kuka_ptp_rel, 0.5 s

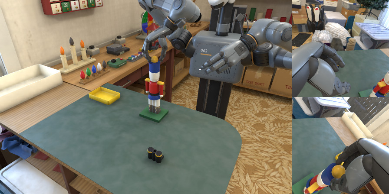R joints 150 70 -116 117 112 -105 129, 482 -204 292, 0 2 -100, 31 -95 -2, 32, tips 17 22 123, 26 70 125, 6 71 124, -13 40 66. L joints 72 73 -37 108 -81 60 -115, 507 19 303, -7 -70 -71, -99 10 -1, 36, tips 17 -21 124, 26 -73 125, 6 -73 125, -13 -40 67. Torso joints 486. Camera 1259 127 604, -77 -38 -51, -43 90 -1

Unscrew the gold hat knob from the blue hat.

R: PTP_REL {A1 1.35, A2 -8.89, A3 -5.44, A4 -9.90, A5 11.85, A6 -4.76, A7 16.28}
R: GRIP(23.6)
R: SET_thumb({thumb_x -0.9, thumb_y 2.9, thumb_z 0.0})
R: SET_index({index_x 0.2, index_y -0.7, index_z -0.3})
R: SET_middle({middle_x 0.0, middle_y -1.4, middle_z -0.2})
L: PTP_REL {A1 0.25, A2 -0.14, A3 -0.08, A4 -0.01, A5 -0.13, A6 0.13, A7 0.20}
